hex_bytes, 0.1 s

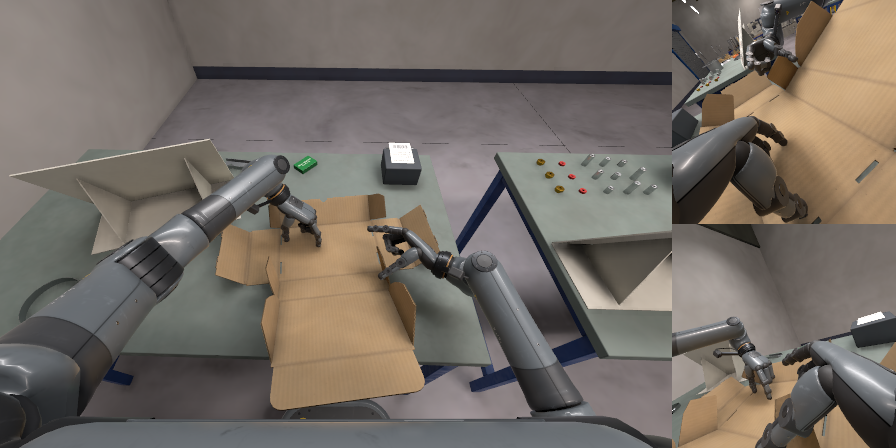R 104 563 357, -92 38 -3, -14 -25 96, 71, tips 17 -13 122, 29 105 124, 6 44 75, -13 40 66. L -98 643 450, -5 98 -21, -100 -3 8, 52, tips 17 -1 124, 28 -95 125, 6 -44 75, -13 -40 67. Base. Head 0 52. Camera 660, 0 79 62, 100 0 0

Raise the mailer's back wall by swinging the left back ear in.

7FF8457FD81A8277F667A8008008008008008008008008008008008008008008008008008009DE7FA827808800800800800800800800800800800800800800800
